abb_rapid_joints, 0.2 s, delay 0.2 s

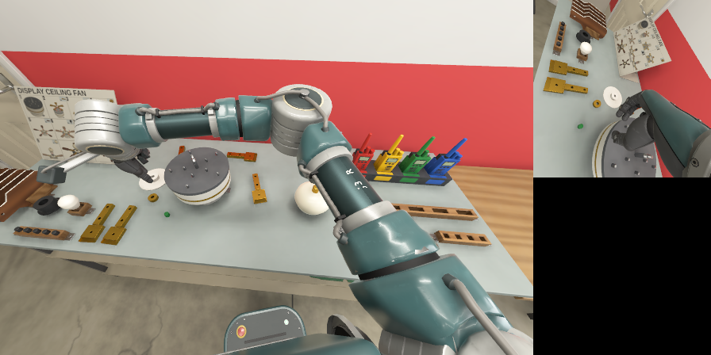R joints 96 -5 -89 85 64 -73 51, 495 268 1004, 7 -11 -99, 74 67 -2, 27, tips 15 26 125, 23 68 126, 6 68 125, -10 40 66, -21 39 59. Torso joints 657. Base. Head -9 50. Camera 129 -12 1374, 63 -10 -77, -16 -99 0
MoveAbsJ [96.2,-5.5,-88.9,85.1,63.9,-72.7,51.0], vmax, fine, tool0;
g_MoveTo 26.5;
Set_thumb [15.2,26.1,124.6];
Set_index [23.3,67.6,125.8];
Set_middle [6.4,67.7,125.4];
Set_ring [-9.9,40.0,65.7];
Set_little [-21.5,38.8,59.3];
Set_torso [657.5];
Set_base [0.0,0.0,0.0];
Set_head [-9.2,50.1];

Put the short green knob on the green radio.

MoveAbsJ [80.9,-7.2,-93.5,82.6,50.3,-63.5,43.7], vmax, fine, tool0;
g_MoveTo 27.2;
Set_thumb [15.1,26.1,124.6];
Set_middle [6.4,66.9,125.9];
Set_ring [-9.9,40.0,65.8];
Set_little [-21.0,39.2,58.6];
Set_base [0.0,-0.1,0.0];
